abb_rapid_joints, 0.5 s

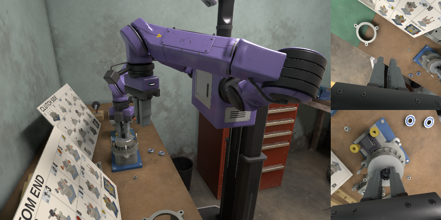R joints 116 3 59 84 -36 -79 19, 488 38 137, 0 0 -100, -94 35 0, 20. L joints 155 68 46 112 -21 -124 -71, 420 330 317, 0 0 -100, 48 -88 0, 13. Torso joints 784. Base. Camera 450 849 534, -16 -93 -34, -98 18 -1
T_ROB_R: MoveAbsJ [116.2,3.4,58.6,83.6,-35.8,-78.9,19.0], vmax, fine, tool0;
T_ROB_R: g_MoveTo 20.0;
T_ROB_L: MoveAbsJ [155.1,68.0,46.4,111.9,-21.1,-123.6,-71.3], vmax, fine, tool0;
T_ROB_L: g_MoveTo 13.1;
Set_torso [783.6];
Set_base [0.0,0.0,0.0];

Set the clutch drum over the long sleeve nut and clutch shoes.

T_ROB_R: MoveAbsJ [116.1,3.3,58.5,83.7,-36.0,-78.7,19.0], vmax, fine, tool0;
T_ROB_R: g_MoveTo 30.0;
Set_base [-0.1,0.0,0.0];
